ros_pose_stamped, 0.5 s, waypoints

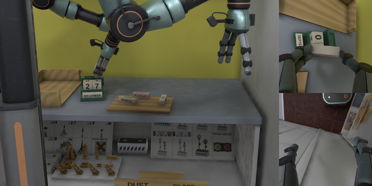R 482 -188 288, 0 0 -100, 0 100 0, 126, tips 0 -75 146, 12 74 147, -12 74 147. L 176 527 141, -33 53 -78, 25 84 47, 60, tips 0 39 145, 12 -38 147, -12 -38 147. Base. Camera 21 -1159 519, 19 94 -29, 98 -20 -1
right_pose: {position: {x: 0.4818, y: -0.1877, z: 0.2880}, orientation: {x: 0.000, y: -1.000, z: 0.000, w: 0.001}}
right_gripper: {position: 0.1261}
right_thumb: {thumb_x: 0.0000, thumb_y: -0.0749, thumb_z: 0.1456}
right_index: {index_x: 0.0115, index_y: 0.0736, index_z: 0.1467}
right_middle: {middle_x: -0.0115, middle_y: 0.0736, middle_z: 0.1467}
left_pose: {position: {x: 0.1756, y: 0.5271, z: 0.1407}, orientation: {x: -0.077, y: -0.940, z: -0.268, w: 0.195}}
left_gripper: {position: 0.0599}
left_thumb: {thumb_x: 0.0000, thumb_y: 0.0390, thumb_z: 0.1454}
left_index: {index_x: 0.0115, index_y: -0.0379, index_z: 0.1468}
left_middle: {middle_x: -0.0115, middle_y: -0.0379, middle_z: 0.1466}
base: {forward: 0.0000, left: 0.0000, turn_left: 0.000}

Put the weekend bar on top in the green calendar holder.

right_pose: {position: {x: 0.4822, y: -0.1884, z: 0.2879}, orientation: {x: 0.000, y: -1.000, z: 0.000, w: 0.000}}
left_pose: {position: {x: 0.1630, y: 0.5596, z: 0.1357}, orientation: {x: -0.433, y: -0.818, z: -0.279, w: 0.257}}
left_gripper: {position: 0.0450}
left_thumb: {thumb_x: 0.0000, thumb_y: 0.0243, thumb_z: 0.1433}
left_index: {index_x: 0.0115, index_y: -0.0236, index_z: 0.1445}
left_middle: {middle_x: -0.0115, middle_y: -0.0265, middle_z: 0.1452}
